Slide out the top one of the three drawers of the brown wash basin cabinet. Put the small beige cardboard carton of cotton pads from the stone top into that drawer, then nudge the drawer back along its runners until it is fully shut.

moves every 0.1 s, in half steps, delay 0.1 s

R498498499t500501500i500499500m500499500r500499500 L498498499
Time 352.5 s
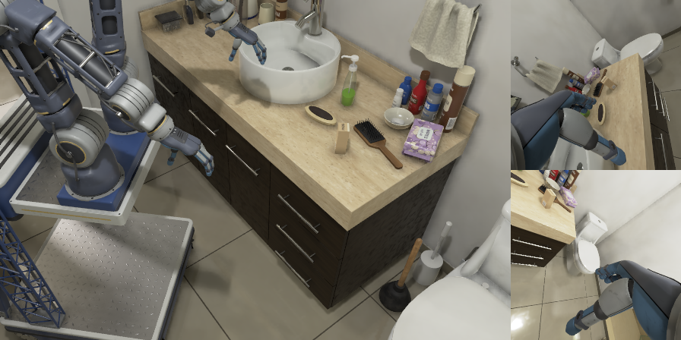C545 R459689450500600500599500485081t513490603i518589604m503590605r489590602e368598473 L493686565500600500401500515080t513510603i518411604m503411605r489410602e404597543

R510504501498498499500t500512501i500488501m500488500r500488500
R528514503492496500500t500511501i500486501
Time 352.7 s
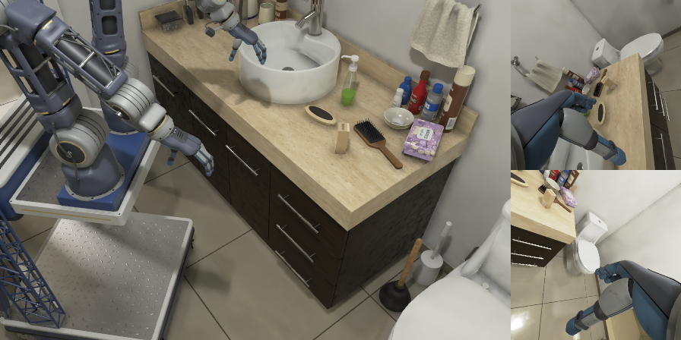C545 R459689450500600500599500485081t513490603i518588605m503589605r489589602e368598473 L493686564500600500401500515080t513510603i518411604m503411605r489410602e404597543

R547528508487490501500t500514501i500487501m500488500r500489500
R565544513483486502500t500512500i500489500m500488500r500489500
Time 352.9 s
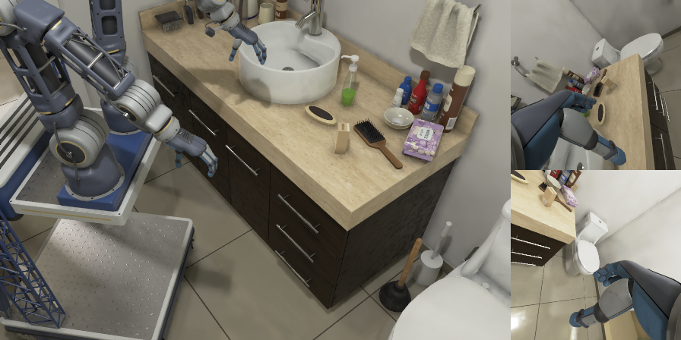C545 R464691451500600496599500487066t513500604i518577605m503579605r489579602e373597473 L493686564500600500401500515080t513510603i518411604m503411605r489410602e404597543

R574558519481482501500t500512500i500489500m500488500r500488500
R574566526481482501500t500512500i500490500m500488500r500489500
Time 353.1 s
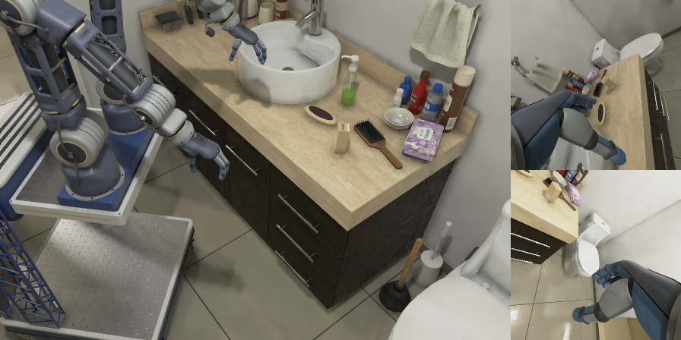C545 R471697452499599490600500493053t513507605i518571606m503573605r490574602e383596471 L493686564500600500401500515080t513510603i518411604m503411605r489410602e404597543

R569570530484480498500t500503500i500499500m500499500
R563576537486478496500t501515498i500493499m500496499r500494500
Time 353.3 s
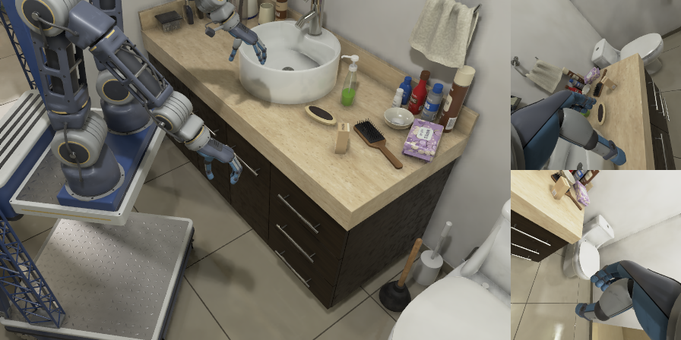C545 R480704455499598482600501500040t513513605i518565606m503566605r490567602e397597471 L493686564500600500401500515080t513510603i518411604m503411605r489410602e404597543

R558580540489478495500t500503500i500496500m500495500r500495500e620534509
R552584545491478494500t500503500m500495500e618544515
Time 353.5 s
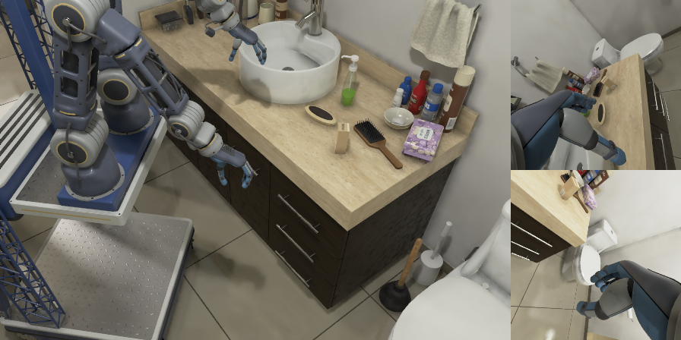C545 R487713459502597478600500509034t513518604i518563605m503566605r490564602e410600470 L493686564500600500401500515080t513510603i518411604m503411605r489410602e404597543

R548584546494478492500t500499500i500499500m500499500e611552509
R541586548498480493500t501515497i500491498m500497499
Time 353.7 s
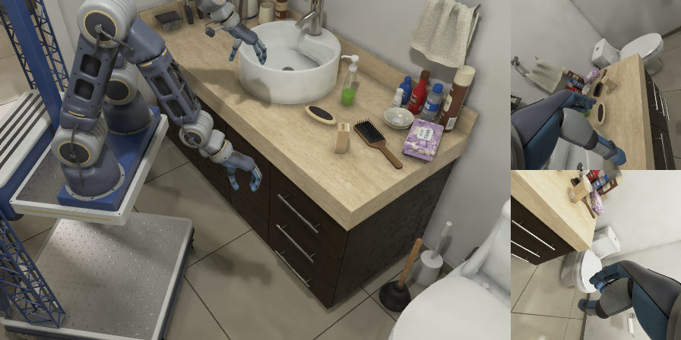C545 R493723463507597475599498517030t513518604i518561606m503562605r490561602e423604472 L493686564500600500401500515080t513510603i518411604m503411605r489410602e404597543

R534588550500480492500t500499500i500499500m500499500
R530588551504478491500i500501500
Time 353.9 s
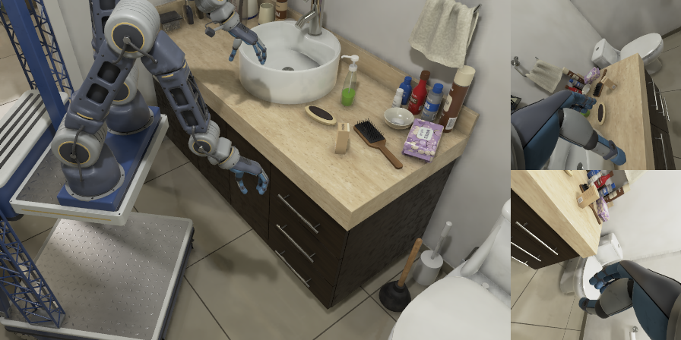C545 R497732469511596475597495524022t513524603i518557605m503561605r490561602e435611473 L493686564500600500401500515080t513510603i518411604m503411605r489410602e404597543

R526588550509478490500
R522590551511480490500
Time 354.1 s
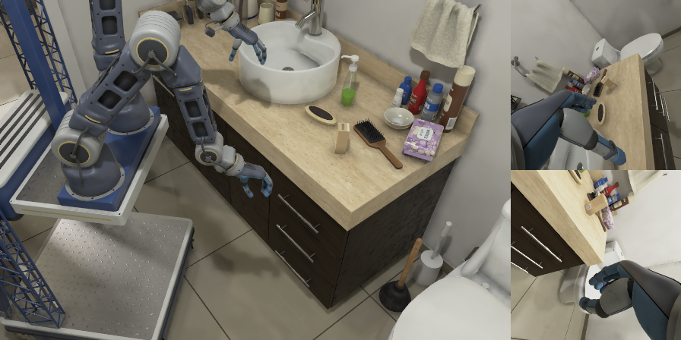C545 R501742474516596478594492532027t513520604i518559605m503561605r490561602e445618473 L493686564500600500401500515080t513510603i518411604m503411605r489410602e404597543

R519590553513482489500t500499500i500501500
R517590554518482488500
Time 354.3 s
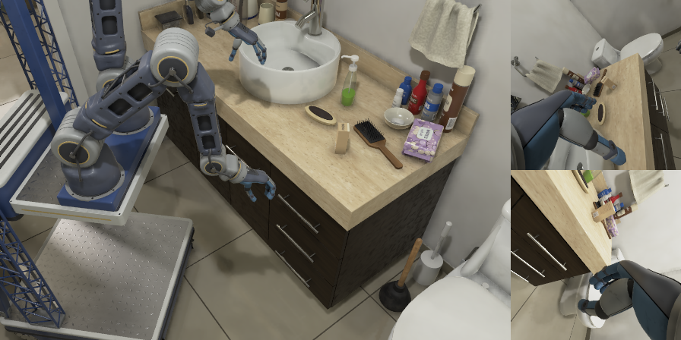C545 R503752480521596484591487539030t513518604i518560605m503561605r490561602e455628471 L493686564500600500401500515080t513510603i518411604m503411605r489410602e404597543

R517590552520482489500
R517590552522482487500
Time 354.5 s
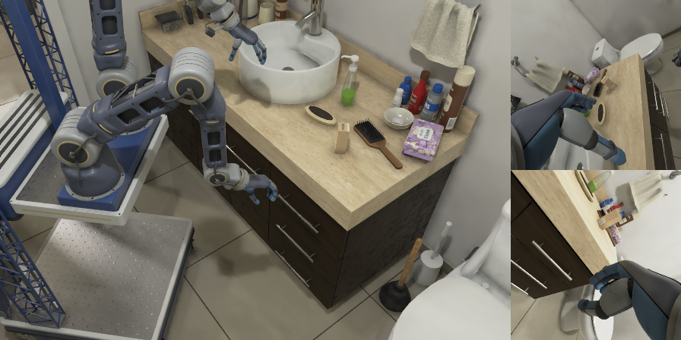C545 R506762486526596492588480543030t513518604i518560605m503561605r490561602e463639470 L493686564500600500401500515080t513510603i518411604m503411605r489410602e404597543

R522586549525484484500
R532582542528488480500
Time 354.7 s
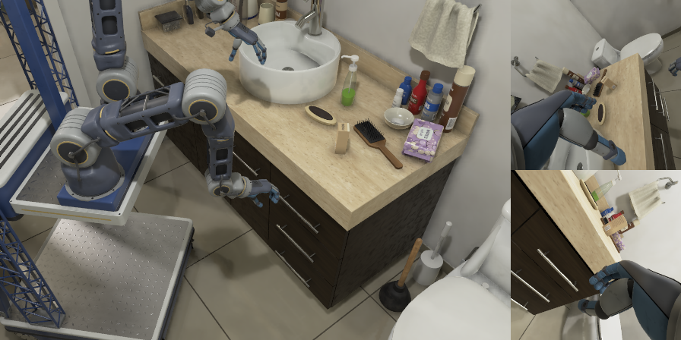C545 R508772493531595502584472547030t513518604i518560605m503561605r490561602e469651468 L493686564500600500401500515080t513510603i518411604m503411605r489410602e404597543

R540576535529488477500
R539572531527488476500
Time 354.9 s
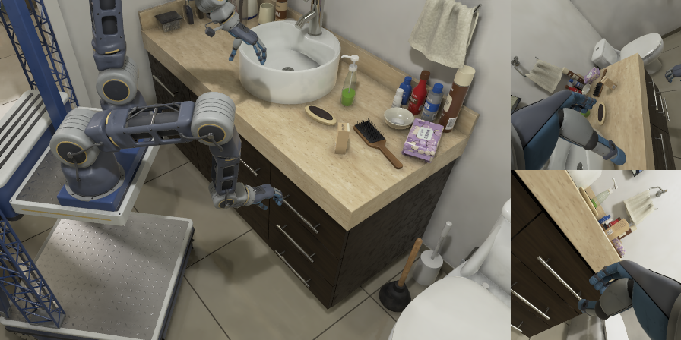C545 R512781497538592513579461547030t513518604i518560605m503561605r490561602e474665464 L493686564500600500401500515080t513510603i518411604m503411605r489410602e404597543

R538566529527490476500
R535562526526490474500
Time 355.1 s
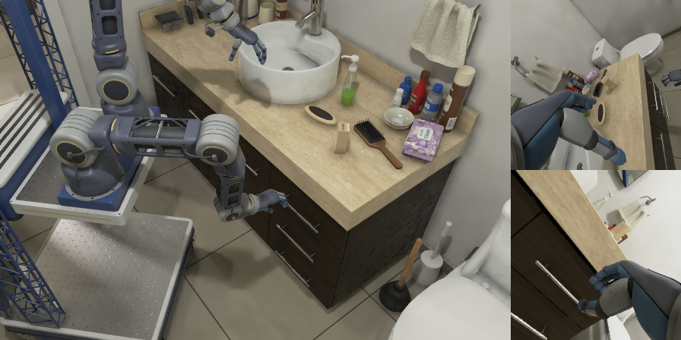C545 R517789501545586524573449546030t513518604i518560605m503561605r490561602e476679461 L493686564500600500401500515080t513510603i518411604m503411605r489410602e404597543

R531554523524490473500
R528546520522492473500
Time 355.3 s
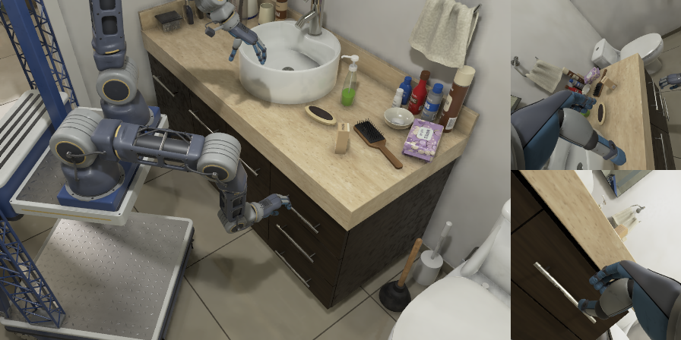C545 R521795504552579534566438543030t513518604i518560605m503561605r490561602e476692460 L493686564500600500401500515080t513510603i518411604m503411605r489410602e404597543

R521536514516494477500
R514526510511494482500
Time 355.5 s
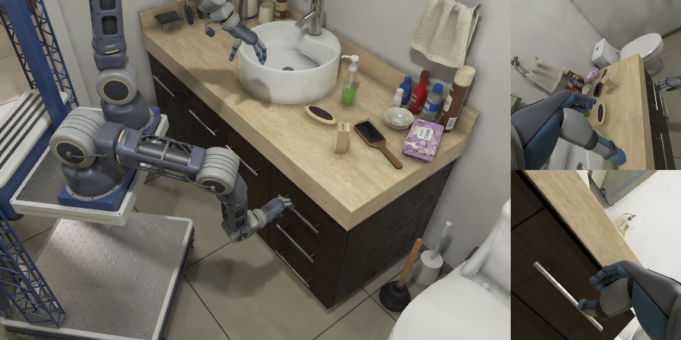C545 R524800506558570541558429540030t513518604i518560605m503561605r490561602e474704460 L493686564500600500401500515080t513510603i518411604m503411605r489410602e404597543

R509514506507496487500
hold
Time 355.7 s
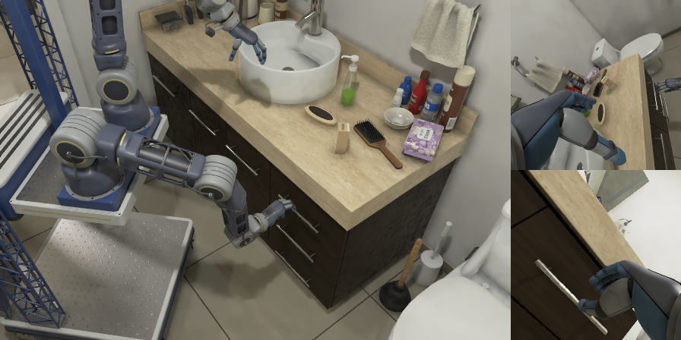C545 R526802507561565545553424539030t513518604i518560605m503561605r490561602e472712460 L493686564500600500401500515080t513510603i518411604m503411605r489410602e404597543

hold
hold
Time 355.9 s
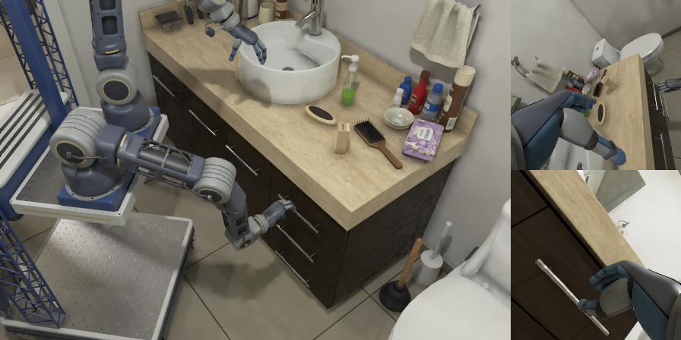C545 R526803507562564545552423538030t513518604i518560605m503561605r490561602e472715460 L493686564500600500401500515080t513510603i518411604m503411605r489410602e404597543

hold
hold
R498496501
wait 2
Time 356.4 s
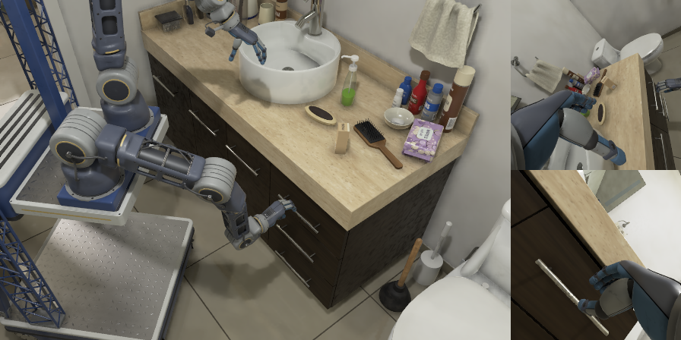C545 R526802508562564545552423538030t513518604i518560605m503561605r490561602e472714461 L493686564500600500401500515080t513510603i518411604m503411605r489410602e404597543

hold
R511510505
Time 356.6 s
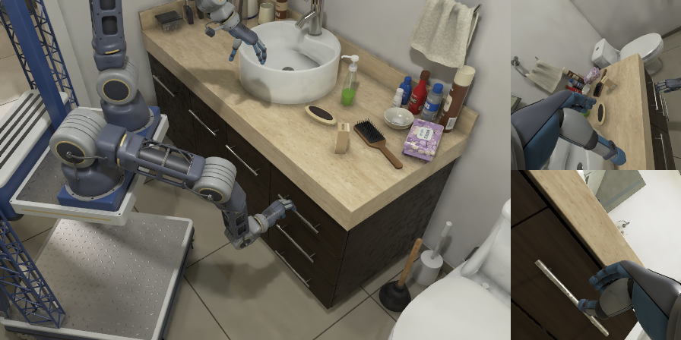C545 R526802508562564545552423538030t513518604i518560605m503561605r490561602e472714461 L493686564500600500401500515080t513510603i518411604m503411605r489410602e404597543

R526522513
R534530519
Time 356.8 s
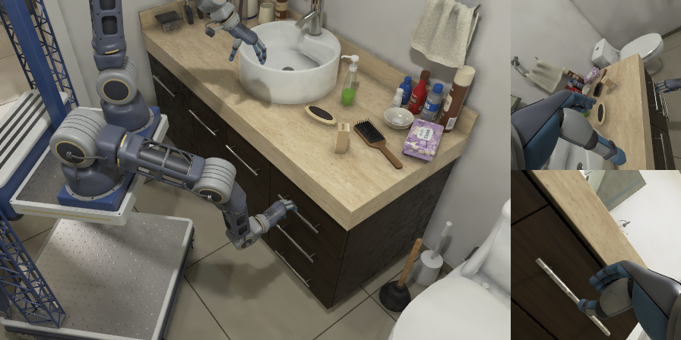C545 R528804508562564545552423538030t513518604i518560605m503561605r490561602e471715461 L493686564500600500401500515080t513510603i518411604m503411605r489410602e404597543

R536532522t500505500i500496500m500495500r500495500
R532530521
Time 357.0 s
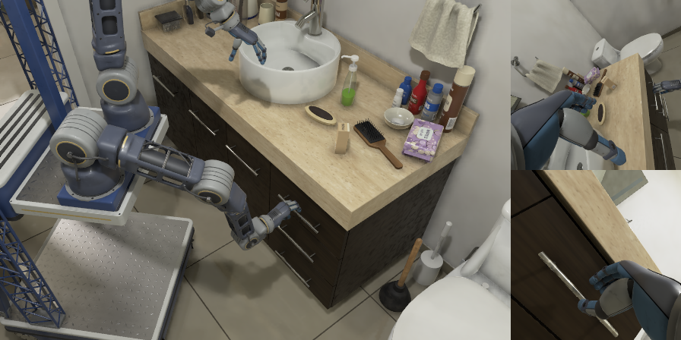C545 R532808511562564546552423538030t513518604i518560605m503561605r490561602e470720464 L493686564500600500401500515080t513510603i518411604m503411605r489410602e404597543

R524524519i500496500m500495500r500494500
R514512510t500504500i500495500m500495500r500494500
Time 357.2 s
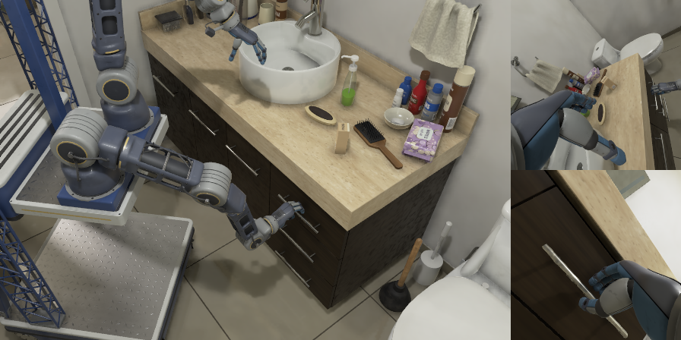C545 R535811513562564545552423538023t513522604i518557605m503557605r490557602e468725467 L493686564500600500401500515080t513510603i518411604m503411605r489410602e404597543

R505504505t500504500m500495500r500494500
Ri500495500m500495500r500494500
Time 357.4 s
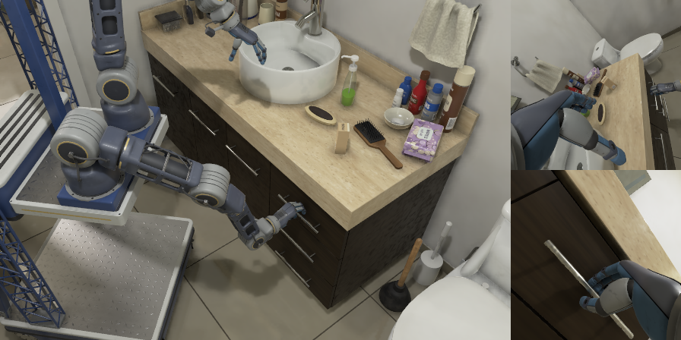C545 R537812514562564545552423538018t513524604i518555605m503555605r490554602e467728468 L493686564500600500401500515080t513510603i518411604m503411605r489410602e404597543

R500500500t500503500i500495500m500495500r500494500
R502500501t500504500i500495500m500495500r500494500
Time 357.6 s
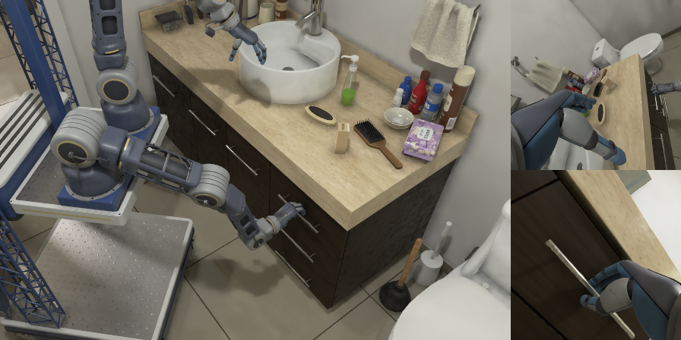C545 R537813514562564545552423538013t513526604i518552605m503552605r490550602e467728469 L493686564500600500401500515080t513510603i518411604m503411605r489410602e404597543

R501500502i500495500m500495500r500494500
Rt500504500i500495500m500495500r500495500
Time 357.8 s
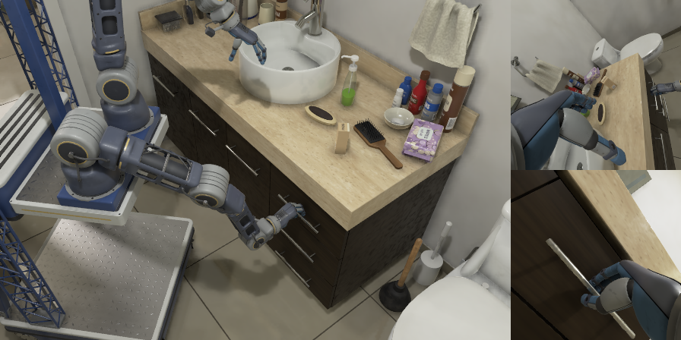C545 R537813514562564545552423538008t513528604i518549605m503549605r489547603e466729469 L493686564500600500401500515080t513510603i518411604m503411605r489410602e404597543

Rt500504500i500495500m500495500
Rt499504500i500495500m500495500r500499499
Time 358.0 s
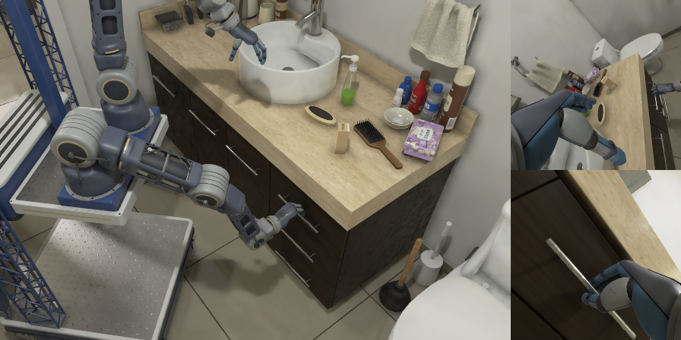C545 R537813514562564545552423538004t513530604i518546606m503546606r489544603e466729469 L493686564500600500401500515080t513510603i518411604m503411605r489410602e404597543

Rt499504500i500496500
Ri500499500
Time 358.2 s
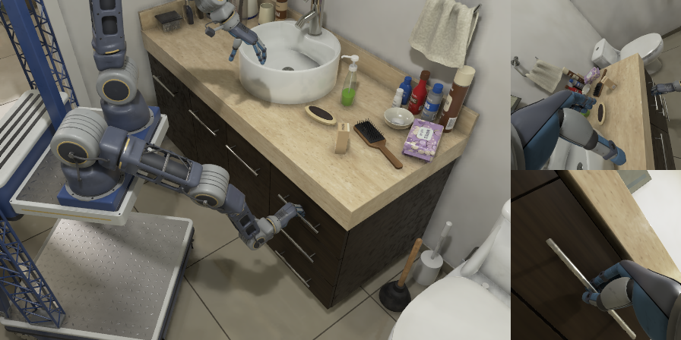C545 R537813514562564545552423538000t513532605i518545606m503543606r489544603e466729469 L493686564500600500401500515080t513510603i518411604m503411605r489410602e404597543

Rt502513495i499490496m500497498r501497499
Rt504526487i498482491m501493496r501496498 L500500500t500495501i500505501m500506500r500506500
